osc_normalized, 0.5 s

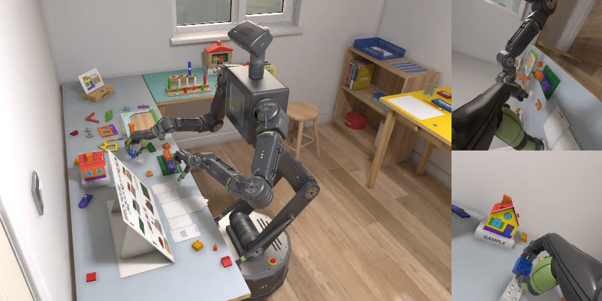R 531 -232 72, 44 -1 -90, 85 -30 42, 26, tips 15 24 124, 24 65 126, 6 65 125, -10 42 56, -22 41 51. L 374 27 114, 50 -29 -82, 10 96 -27, 87, tips 15 4 124, 23 -97 126, 7 -98 125, -10 -40 66, -22 -39 60. Base. Camera 674 1317 1109, -31 -77 -56, -93 35 3

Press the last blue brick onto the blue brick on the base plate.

[-0.481, 0.281, 0.052, -0.042, 0.270, 0.220, 0.76, 0.000, 0.000, 0.000, 0.000, 0.000, 0.000, 0.000, 0.000, 0.000, 0.000, 0.000, 0.000, 0.000, 0.000, 0.000, -0.002, -0.001, 0.001, 0.000, 0.000, 0.000, -0.80, 0.000, 0.000, 0.000, 0.000, 0.000, 0.000, 0.000, 0.000, 0.000, 0.000, 0.000, 0.000, 0.000, 0.000, 0.000, 0.000, 0.000, 0.000]
